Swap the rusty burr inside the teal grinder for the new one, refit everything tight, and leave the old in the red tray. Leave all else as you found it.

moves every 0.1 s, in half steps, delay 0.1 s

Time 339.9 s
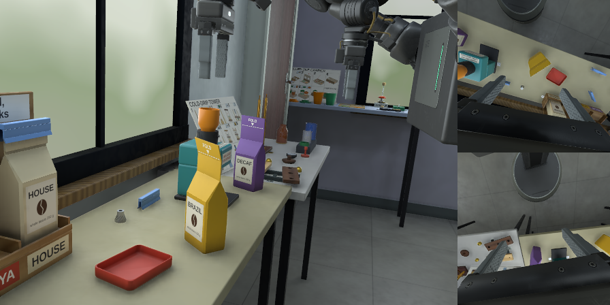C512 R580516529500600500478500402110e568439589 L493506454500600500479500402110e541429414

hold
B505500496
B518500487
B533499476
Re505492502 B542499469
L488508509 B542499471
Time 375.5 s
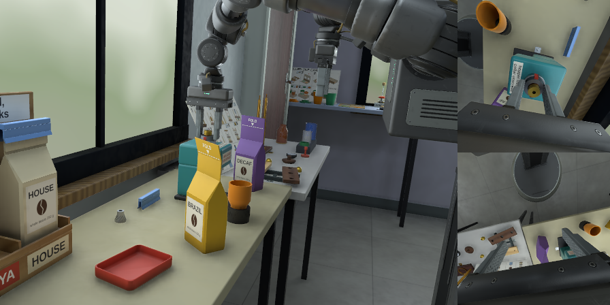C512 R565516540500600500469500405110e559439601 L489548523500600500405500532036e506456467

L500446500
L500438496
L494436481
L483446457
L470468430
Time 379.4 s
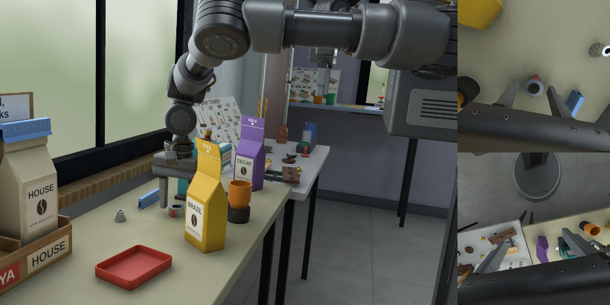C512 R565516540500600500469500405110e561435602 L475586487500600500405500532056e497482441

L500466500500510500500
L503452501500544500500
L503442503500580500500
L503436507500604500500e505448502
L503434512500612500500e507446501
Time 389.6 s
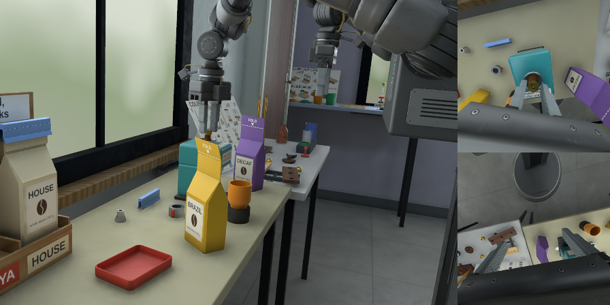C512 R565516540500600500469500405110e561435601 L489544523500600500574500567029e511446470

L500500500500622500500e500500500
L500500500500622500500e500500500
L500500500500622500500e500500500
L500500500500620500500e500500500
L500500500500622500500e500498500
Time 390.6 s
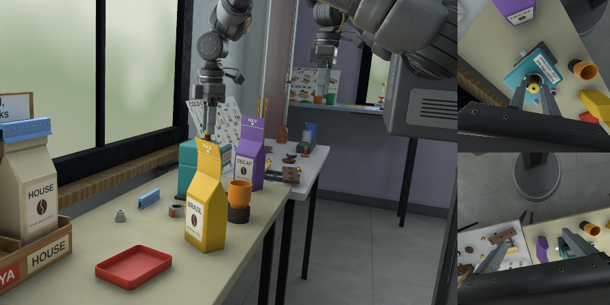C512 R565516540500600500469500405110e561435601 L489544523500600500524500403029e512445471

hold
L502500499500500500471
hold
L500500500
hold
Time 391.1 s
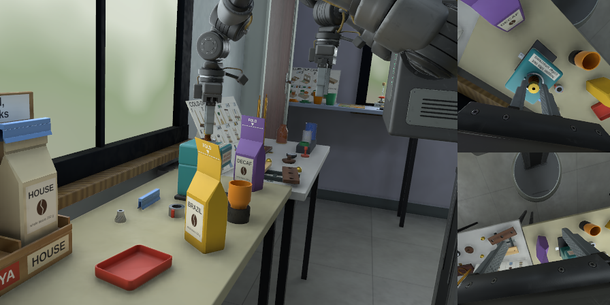C512 R565516540500600500469500405110e561435601 L489544523500600500513500401027e512444471

hold
hold
L500500500500486500500
L500500500500444500500
L500500500500404500500
L500500500500384500500
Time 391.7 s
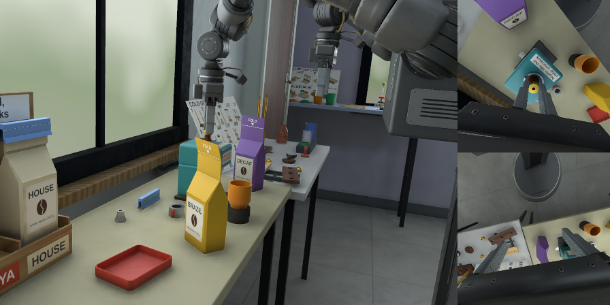C512 R565516540500600500469500405110e561435601 L489544523500600500527500404020e512445470

L500498500500378500500
L500498500500378500500
L500498500500378500500
L502498499500378500500
L502498499500378500500
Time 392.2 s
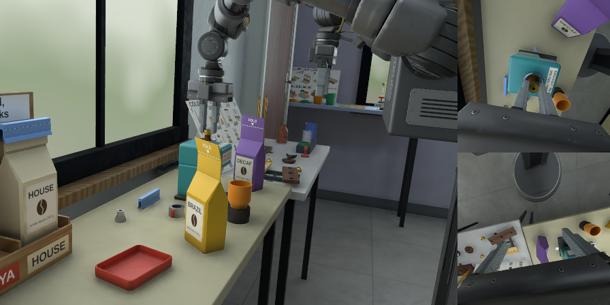C512 R565516540500600500469500405110e561435601 L489544523500600500596500473020e508452468

L502498499500378500500e492516493
L502498499500378500500e497508497
L502498499500378500500e498502496
L504496498500378500500e499502498
L504496498500378500500e502494499
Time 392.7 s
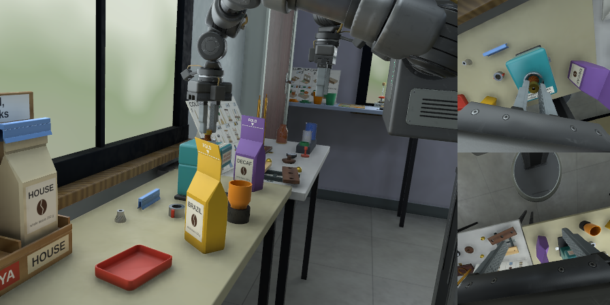C512 R565516540500600500469500405110e561435601 L489544523500600500572500570020e506456467

L504496498500378500500
L504496500500378500500e501496502
L504496500500378500500e502496504
L504496500500380500500e503492503
L504496500500380500500e503494501
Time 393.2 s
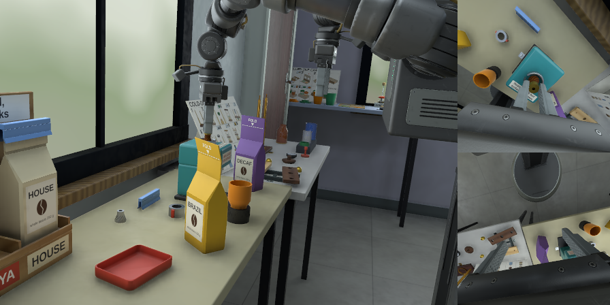C512 R565516540500600500469500405110e561435601 L489544523500600500475500597020e506456466

L503496501500378500500
L503496501500378500500e501498502
L503494503500378500500e501498502
L503494503500378500500e503492503
L503494503500380500500e503494501
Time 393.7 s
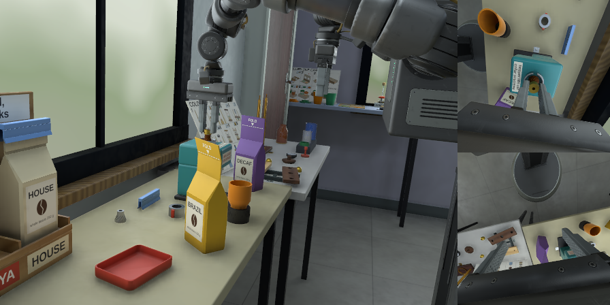C512 R565516540500600500469500405110e561435601 L489544523500600500404500527020e506456466

L502494504500378500500e503496501
L501494502500378500500e503494501
L501494502500378500500
L501494502500378500500e495512498
L501494502500390500500
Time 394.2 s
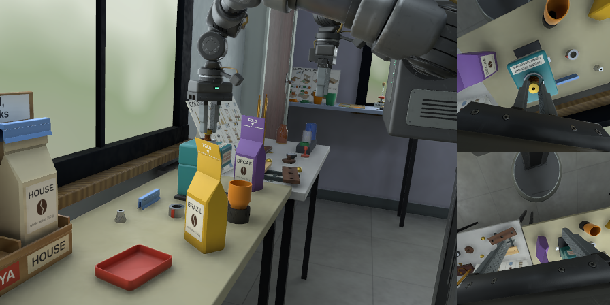C512 R565516540500600500469500405110e561435602 L489544523500600500421500439020e506456466

L501494502500434500500
hold
L501494502500496500500
hold
L500500500
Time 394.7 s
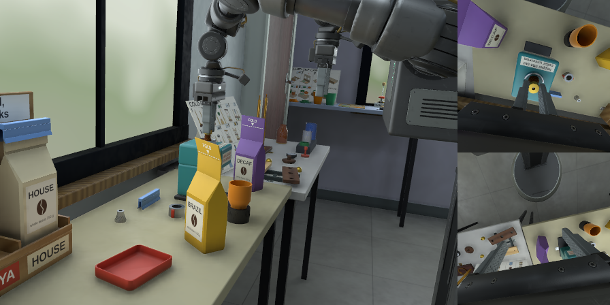C512 R565516540500600500469500405110e561435601 L489544523500600500471500404020e505459465

hold
hold
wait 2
L500500500500500500510
L500500500500500500509
hold
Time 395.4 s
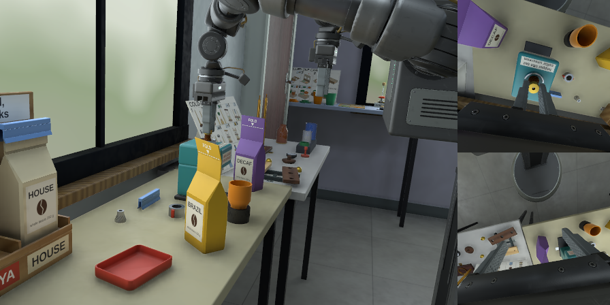C512 R565516540500600500469500405110e561435601 L489544523500600500470501404020e504459465

hold
hold
hold
L502498499500526500500
L500494500498570501500
L500494500498604501500
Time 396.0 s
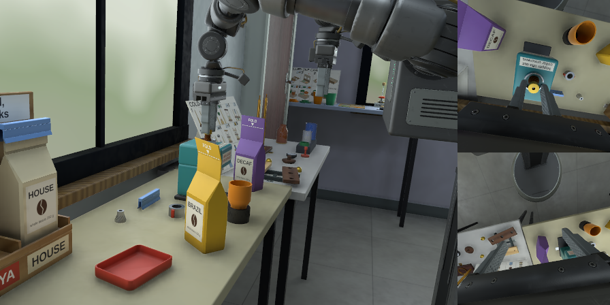C512 R565516540500600500469500405110e561435601 L489544523500600500460500408029e504459465

L499496503500620500500e512470508
L500500500500622500500
L500500500500622500500
L500500500500622500500e514470507
L500500500502622499500
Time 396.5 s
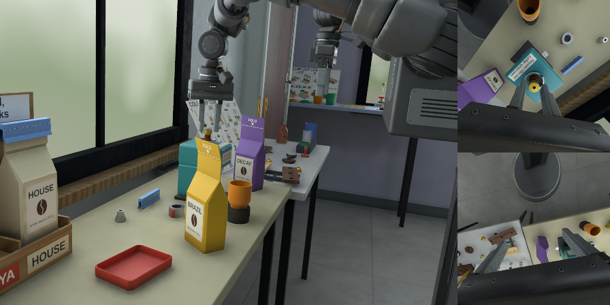C512 R565516540500600500469500405110e561435601 L489543523500600500401500486029e507453467

L500500500500622500500
L500500500500624500500e518472510
L500500500500622500500e512480508
L502498499500620500500e504492500
L500500500500620500500
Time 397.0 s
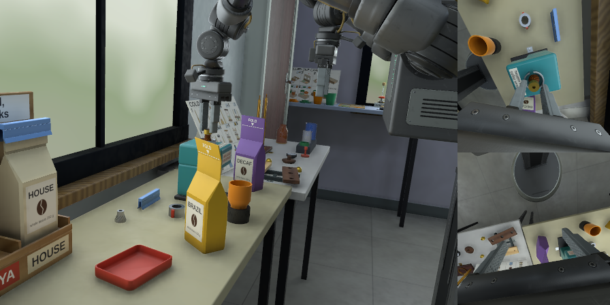C512 R565516540500600500469500405110e561435601 L489543523500600500438500579029e511446470

L499500498500622500500e499500498
L500500500500622500500e497504497
L500500500502622499500
L500500500500620500500e500500500
L500500500500622500500e499502498
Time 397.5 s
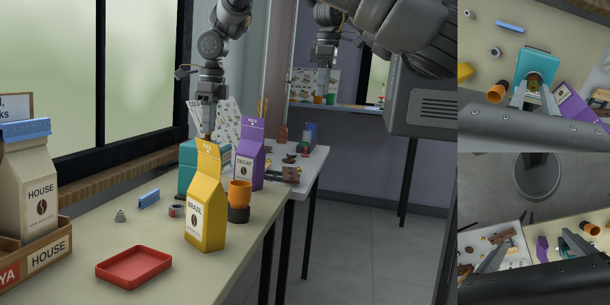C512 R565516540500600500469500405110e561435601 L489544523500600500537500593029e511446470

L500500500500622500500e499502498
L499500498500622500500e499500498
L500500500500622500500e499500498
L500500500500622500500e500500500
L500500500500620500500e500500500
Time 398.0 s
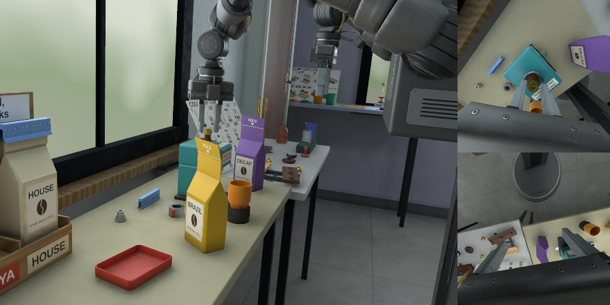C512 R565516540500600500469500405110e561435601 L489544523500600500599500515029e511446470

L500500500500622500500e500500500
L500500500500622500500e500500500
L500500500500622500500e500500500
L500500500500622500500
L500500500500622500500
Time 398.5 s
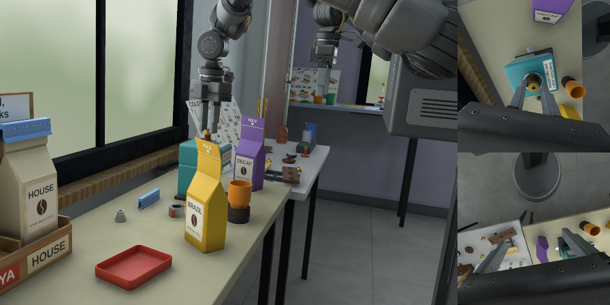C512 R565516540500600500469500405110e561435601 L489544523500600500563500422029e511446470

L502500499500598500500
L503500501499552498500
L503500501500516500500
hold
L499500498500500500471
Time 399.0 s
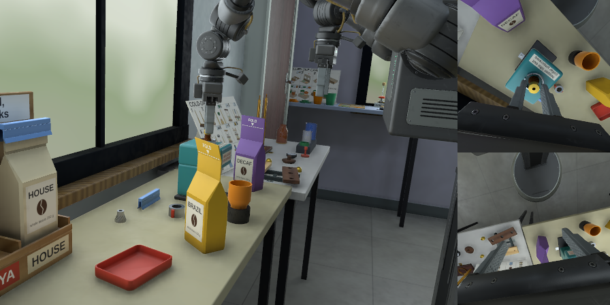C512 R565516540500600500469500405110e561435601 L489544523500600500513500401029e513443471

hold
hold
hold
L500500500500474500500
L500498500500430500500
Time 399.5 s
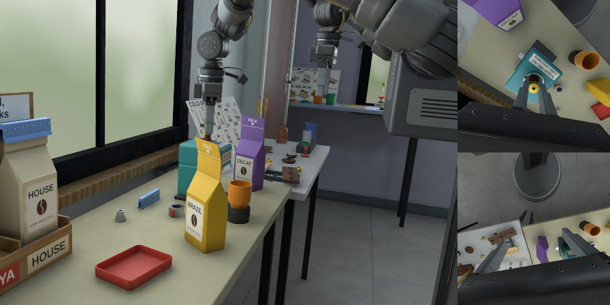C512 R565516540500600500469500405110e561435601 L489544523500600500513500401020e513443471

L500498500500394500500
L500498500500380500500
L500498500500380500500
L500498500500378500500
L502498499500378500500
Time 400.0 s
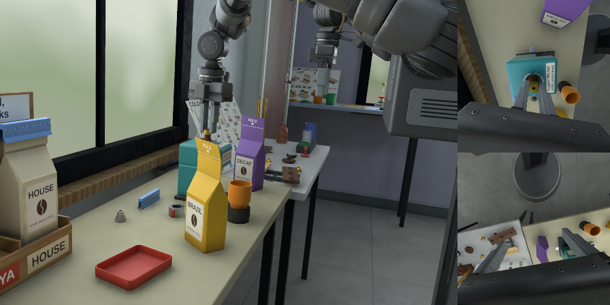C512 R565516540500600500469500405110e561435601 L489544523500600500586500450019e509448469

L502498499500378500500
L502498499500378500500
L502496499500376500500
L502496499500376500500e496510495
L502496499500378500500e499500498
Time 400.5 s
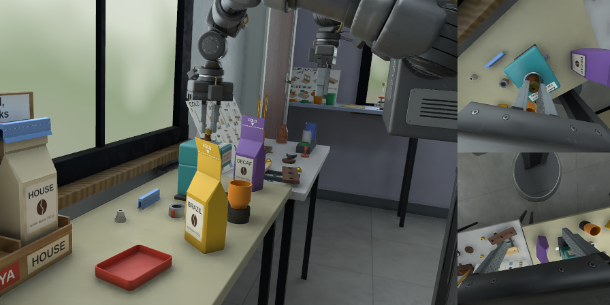C512 R565516540500600500469500405110e561435601 L489544523500600500586500550019e506455467

L502496499500380500500e502496499
L502496499500378500500e502494499
L502496499500378500500
L503496501500378500500e500498500
L503496501500378500500e502496499
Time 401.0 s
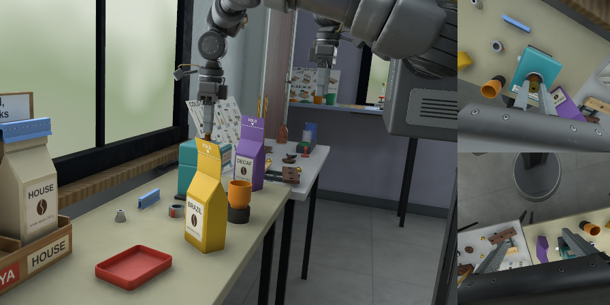C512 R565516540500600500469500405110e561435601 L489544523500600500500500600019e506456466

L503494501500378500500e503494501
L503494501500378500500e502496499
L503494501500378500500e500498500
L503494501500380500500e503494501
L503494501500378500500e500498500
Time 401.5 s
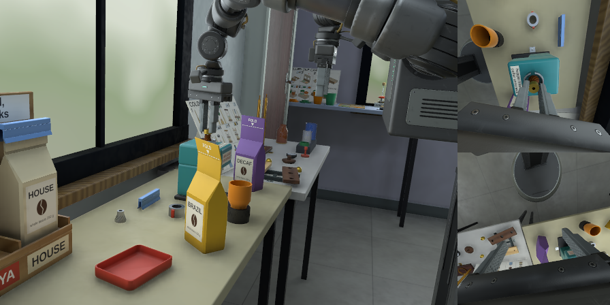C512 R565516540500600500469500405110e561435601 L489544523500600500414500551019e506455466

L503494501500378500500e503494501
L503494501500378500500
L501494502500376500500e501498502
L501494502500378500500
L501492502500378500500e503494501
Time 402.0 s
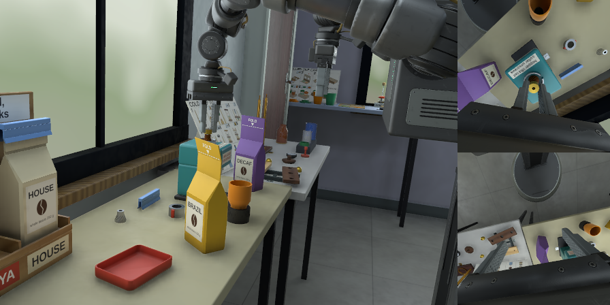C512 R565516540500600500469500405110e561435601 L489544523500600500413500451019e506456466

L501492502500376500500e500502500
L501492502500404500500e499502498
L501492502500446500500
hold
hold
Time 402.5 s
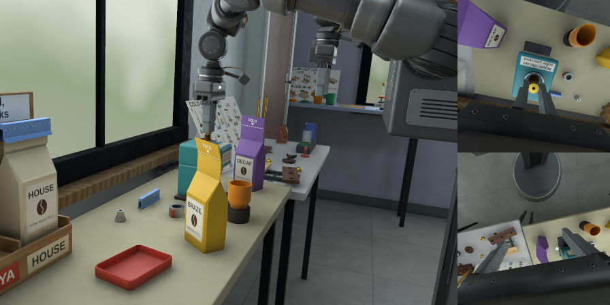C512 R565516540500600500469500405110e561435601 L489544523500600500470500405019e505457466

hold
L503498501500500500500
hold
hold
hold
L500500500500500500500
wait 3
L500500500500500500510
L500500500500500500509
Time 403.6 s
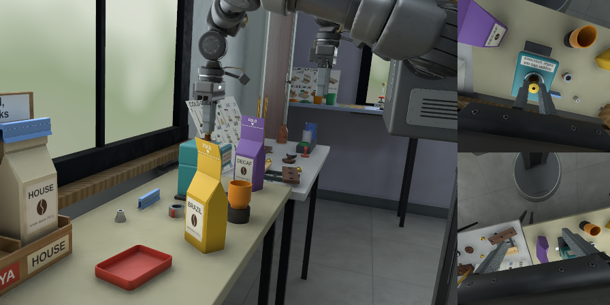C512 R565516540500600500469500405110e561435601 L489544523500600500472500404019e505457466

hold
hold
L502498499500512500500
L502496499500554500500
L500494500500596500500
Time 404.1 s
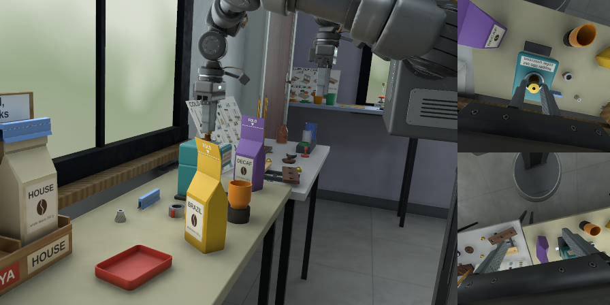C512 R565516540500600500469500405110e561435601 L489544523500600500466500406028e505457466

L500496500500618500500e511470506
L500498500500622500500
L500498500500622500500
L500500500500624500500e515472509
L500500500500622500500
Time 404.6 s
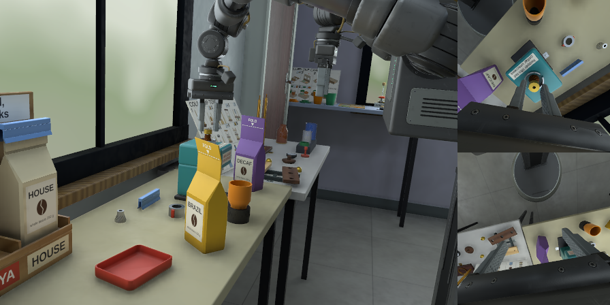C512 R565516540500600500469500405110e561435601 L489543523500600500403500478028e508451467

L500500500500622500500
L500500500500620500500
L500500500500620500500e509486505
L500500500500622500500e503496501
L500500500500622500500
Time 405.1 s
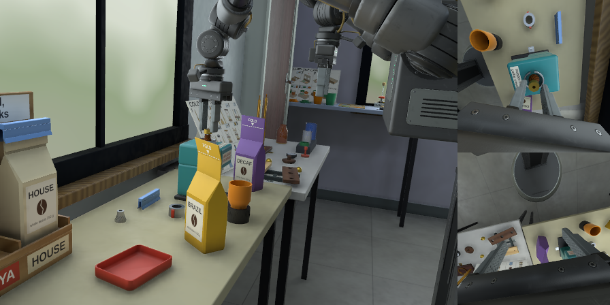C512 R565516540500600500469500405110e561435601 L489543523500600500432500573028e511446470

L500500500500622500500e500498500
L500500500500622500500e497504499
L500500500500620500500
L500500500500620500500e502498499
L502498499500624500500e498502496
